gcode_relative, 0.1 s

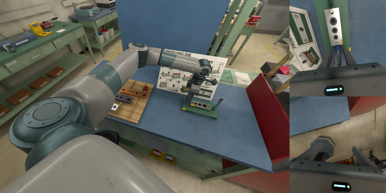R 439 -283 233, 0 0 -100, 0 -100 0, 128. L 672 157 57, 0 0 -100, -92 -38 0, 44. Base. Head 42 48. Camera 115 52 644, 49 45 -75, 67 -74 0

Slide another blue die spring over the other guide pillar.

T2 G91 G1 X-0.3 Y0.8 Z16.3
